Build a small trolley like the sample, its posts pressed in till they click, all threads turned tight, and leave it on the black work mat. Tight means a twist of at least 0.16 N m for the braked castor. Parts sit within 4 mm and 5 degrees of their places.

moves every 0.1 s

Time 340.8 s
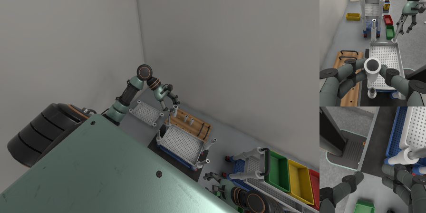C556 R560667246465591522525486596029t500476645i512523646m488523647e549620161 L520618329563567460445502416016t500517645i512484646m488484646e435621304 E533555

L499500499t500487495m500511496
L493502502501500501500
L487505505502500502500
L485507506502500503500
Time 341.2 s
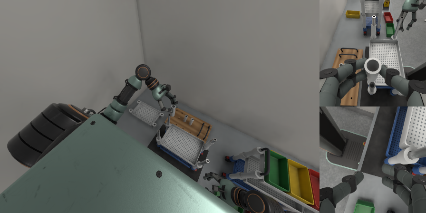C556 R560667247464591522525486596029t500476645i512523646m488523647e548620161 L517620330562568461445502416016t500518645i512485646m488484646e432620305 E533555

L488509505502500502500
L493507502
hold
hold
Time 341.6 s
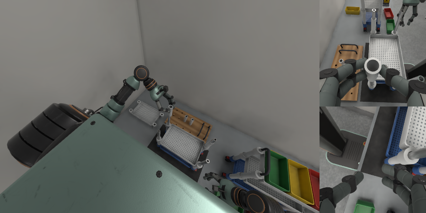C556 R560667246465591522525486596029t500476645i512523646m488523647e549620161 L514623332561570462445502416016t500518645i512485646m488484646e428618305 E533555

L500499499
hold
L500501499
L500503499500499501500
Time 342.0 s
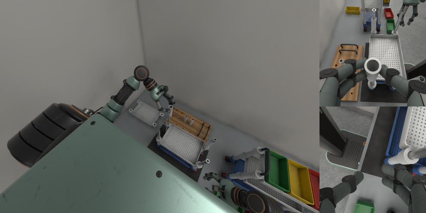C556 R560667246465591522525486596029t500476645i512523646m488523647e549620161 L514623332561570462445502416016t500518645i512485646m488484646e428619305 E533555

L500505499
L499505499t500486494m500512496
L499498499t500484493i500512496m500513495
hold
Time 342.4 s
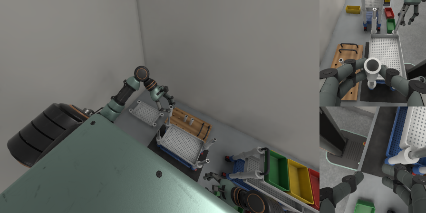C556 R560667247465591522525486596029t500476645i512523646m488523647e548620162 L514623332560570462446502416016t500517645i512484646m488484646e428619305 E533555

Lm500514495
hold
hold
hold
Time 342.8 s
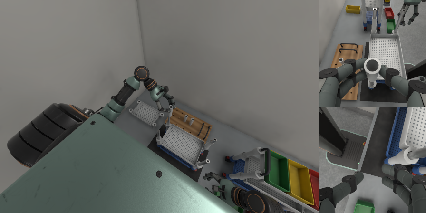C556 R560667246465591522525486596029t500476645i512523646m488523647e549620161 L514623332560570462446502416016t500517645i512484646m488484646e428619305 E533555

L500496499t500487495i500510496m500511496
L499494499
L499495499
hold
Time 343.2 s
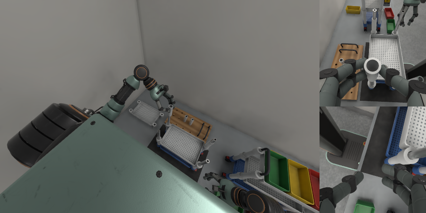C556 R560667246465591522525486596029t500476645i512523646m488523647e549620161 L514622332560570462446502416016t500517645i512484646m488484646e428618306 E533555

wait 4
L500499498
hold
hold
L500499499
hold
L500500499501501500500
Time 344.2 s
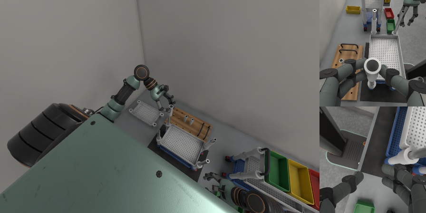C556 R560667246465591522525486596029t500476645i512523646m488523647e549620161 L514622332560570462446502416016t500517645i512484646m488484646e428619306 E533555

L499501499
L499501499501500501500
L499501499501500501500
hold
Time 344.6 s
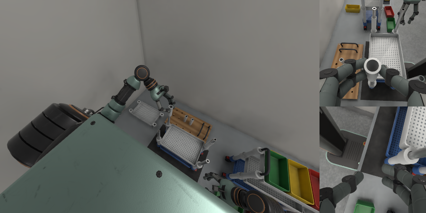C556 R560667246465591522525486596029t500476645i512523646m488523647e549620161 L514623332560571463445502416016t500517645i512484646m488484646e429619305 E533555

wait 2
L500500499
L500502499
L500504499
L500505498
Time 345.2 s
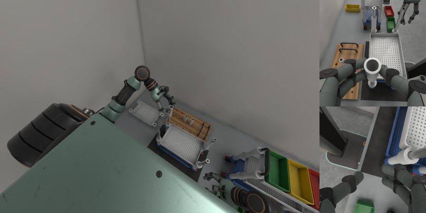C556 R560667246465591522525486596029t500476645i512523646m488523647e549620161 L514623332560571463445502417016t500517645i512484646m488484646e429619305 E533555

L499505498
L499504499
L499503499
hold
